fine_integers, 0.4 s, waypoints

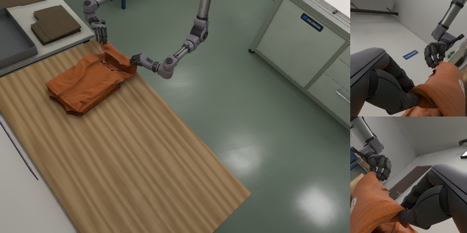R 504 -123 115, 42 70 -58, 3 62 78, 0, tips 15 37 125, 21 52 126, 5 51 127, -11 47 121, -28 48 110. L 495 113 117, 43 -70 -57, -2 63 -78, 0, tips 15 -37 125, 21 -52 126, 5 -51 126, -11 -47 121, -28 -48 110. Base. Camera 1352 894 1362, -50 -24 -84, -63 76 16
50393,-12255,11494,2993,24790,11833,0,1516,3702,12540,2081,5192,12609,500,5092,12740,-1074,4683,12125,-2827,4805,10958,49486,11324,11715,-2943,24733,-11761,0,1524,-3661,12492,2078,-5165,12601,500,-5098,12584,-1074,-4685,12127,-2831,-4826,10962,0,0,0

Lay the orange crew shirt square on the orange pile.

52533,-12426,23799,191,20730,10958,53,1909,6972,10982,1887,3266,11731,500,3807,12051,-1025,4670,12115,-2868,4878,10955,51423,11609,23989,-133,20700,-10893,43,1917,-6764,11049,1877,-3350,11782,500,-4142,12061,-1025,-4666,12115,-2853,-4858,10960,13,2,0
